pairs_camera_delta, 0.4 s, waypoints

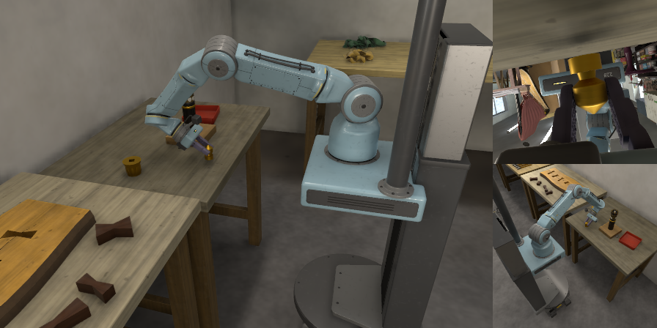R -134 -44 1272, 80 59 11, 23 -48 84, 28. Base. Camera 1419, -3 -87 -49

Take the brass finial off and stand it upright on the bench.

position x=+1 y=+2 z=+1 rotation rx=-0.3 ry=+0.8 rz=-1.6 grip=-28 | base forward=+0 left=+0 turn_left=+0.0
